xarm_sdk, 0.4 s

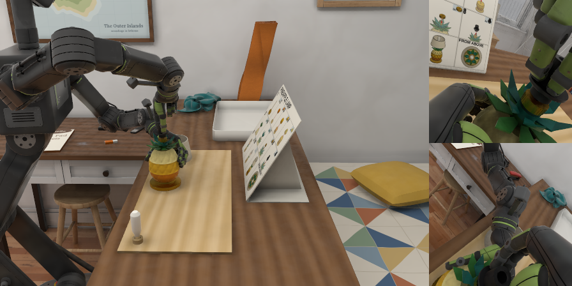R 424 -108 208, 0 -1 -100, -16 99 -1, 19, tips 14 28 124, 24 63 125, 6 63 125, -10 43 56, -22 42 51. L 427 -106 97, -23 -85 -47, -97 26 1, 92, tips 16 11 124, 22 -95 126, 5 -98 126, -12 -97 122, -28 -93 107. Base. Camera 458 -1341 650, 10 92 -38, 99 -11 -1
right.set_servo_cartesian([424.1, -107.7, 208.1, -179.3, -0.1, -170.6])
right.set_gripper_position(170)
right.move_thumb(14.2, 28.5, 124.0)
right.move_index(23.9, 62.9, 125.1)
right.move_middle(5.8, 62.5, 124.8)
right.move_ring(-9.9, 42.6, 56.0)
right.move_little(-22.1, 41.9, 51.0)
left.set_servo_cartesian([427.4, -105.7, 96.6, 179.0, -62.2, -104.0])
left.set_gripper_position(818)
left.move_thumb(15.8, 10.5, 123.6)
left.move_index(21.8, -95.2, 125.7)
left.move_middle(5.2, -98.4, 126.3)
left.move_ring(-11.7, -97.4, 122.1)
left.move_little(-27.8, -93.3, 107.5)
base.move(0.0, 0.0, 0.0)

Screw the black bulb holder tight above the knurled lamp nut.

right.set_servo_cartesian([424.6, -107.6, 208.2, -180.4, 0.0, -200.1])
right.set_gripper_position(42)
right.move_thumb(18.0, 45.0, 119.1)
right.move_index(22.5, 54.9, 122.7)
right.move_middle(5.9, 55.2, 122.0)
right.move_ring(-9.9, 43.2, 56.1)
right.move_little(-21.8, 41.9, 51.0)
left.set_servo_cartesian([427.3, -106.1, 94.2, 179.8, -62.1, -104.6])
left.set_gripper_position(680)
left.move_thumb(11.7, -19.0, 127.7)
left.move_index(20.2, -73.7, 125.7)
left.move_middle(5.6, -88.4, 126.3)
left.move_ring(-11.6, -93.3, 122.8)
left.move_little(-27.8, -93.2, 107.5)
base.move(0.1, 0.0, 0.0)
